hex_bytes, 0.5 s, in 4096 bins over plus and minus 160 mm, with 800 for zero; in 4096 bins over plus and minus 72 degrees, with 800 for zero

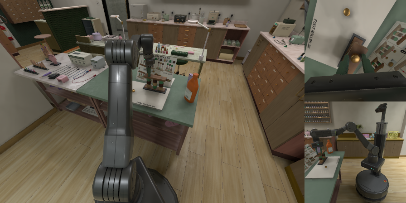R -27 444 781, 0 100 0, -22 0 97, 32. Base. Head -32 43. Camera 594, 0 68 73, 100 0 0

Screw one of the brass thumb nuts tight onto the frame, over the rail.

7FE7F78017FC7FF172B49800800800800800
